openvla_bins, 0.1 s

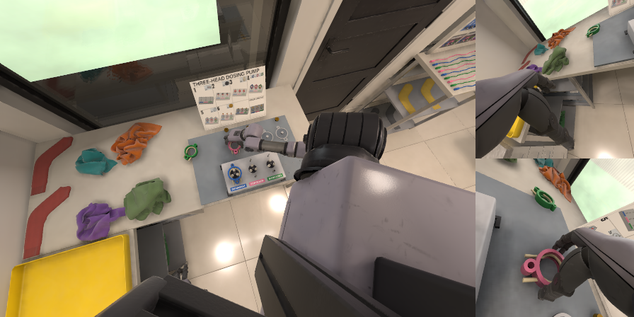R -20 -86 972, 0 32 95, -94 -31 11, 83, tips 15 -2 124, 25 95 126, 5 96 125, -11 40 66, -27 38 60. L -164 459 596, 0 32 95, 78 60 -20, 96, tips 15 12 123, 26 -105 124, 5 -106 125, -16 -106 122, -40 -102 103. Base. Camera 1732, 0 -31 -95

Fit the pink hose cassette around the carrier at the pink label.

128 128 128 128 128 128 199 128 130 128 128 127 128 128 126 128 128 128 128 128 128 128 128 128 128 128 128 128 255 128 128 128 128 128 128 128 128 128 128 128 128 128 128 128 128 128 128
